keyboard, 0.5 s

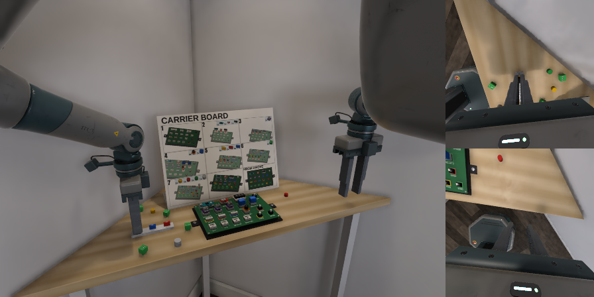R 370 352 645, 0 100 0, 93 0 36, 40. L -238 426 575, 0 100 0, -36 0 93, 4. Base. Camera 449, 0 32 95, 100 0 0

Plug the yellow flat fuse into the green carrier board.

L> d6 r25 w2 x4
